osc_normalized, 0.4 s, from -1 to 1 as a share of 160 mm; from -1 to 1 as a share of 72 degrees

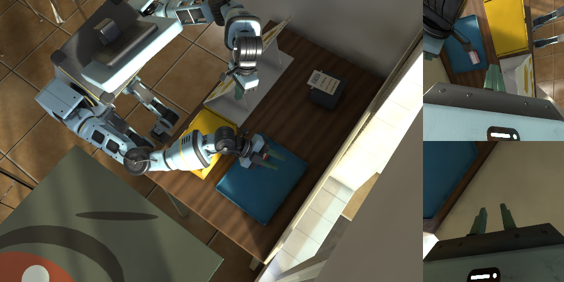R 799 7 1041, 82 31 -47, 10 74 66, 30. L 578 98 1151, 1 -26 -96, -88 46 -13, 0. Base. Camera 918 -434 2269, -27 29 -92, 82 57 -6

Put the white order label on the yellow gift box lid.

[0.001, -0.002, 0.003, 0.000, 0.000, 0.000, 0.45, 0.000, 0.000, 0.000, 0.000, 0.000, 0.000, 1.00, 0.403, 0.211, 0.154]
